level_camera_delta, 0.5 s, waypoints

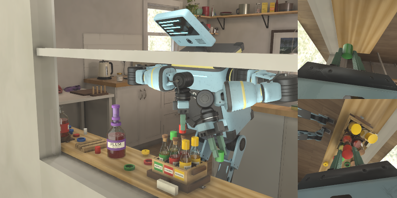R 153 362 1338, 2 100 0, -9 0 -100, 31. L 263 399 1095, 23 91 -34, 82 0 57, 31. Base. Camera 599, 0 18 98, 100 0 0

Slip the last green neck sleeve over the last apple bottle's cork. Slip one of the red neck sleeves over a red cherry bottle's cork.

R506534500500500500498 L500500500500500500498 B500500500
